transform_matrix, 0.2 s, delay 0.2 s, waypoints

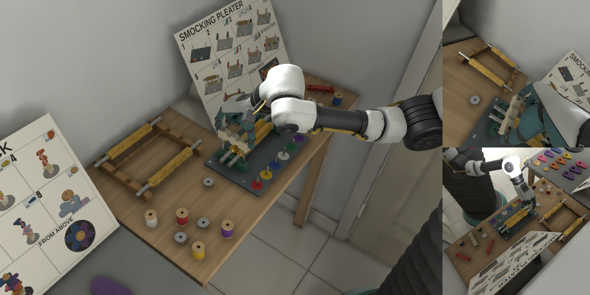R 513 -407 116, -1 -1 -100, 71 -71 0, 59, tips 15 -4 124, 15 95 125, 6 45 63, -10 43 56, -22 42 51. Base. Camera 665 286 789, -12 -69 -71, -99 14 3
matrix: 0.705 0.709 -0.008 0.513 0.709 -0.705 -0.012 -0.407 -0.014 0.003 -1.000 0.116; gripper: 0.059; thumb: 0.015 -0.004 0.124; index: 0.015 0.095 0.125; middle: 0.006 0.045 0.063; ring: -0.010 0.043 0.056; little: -0.022 0.042 0.051
base: 0.000 0.000 0.000

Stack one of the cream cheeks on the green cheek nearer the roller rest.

matrix: 0.705 0.709 -0.012 0.513 0.709 -0.705 -0.015 -0.407 -0.020 0.002 -1.000 0.102; gripper: 0.044; thumb: 0.016 0.019 0.125; index: 0.016 0.073 0.126; middle: 0.006 0.045 0.062; little: -0.021 0.041 0.051
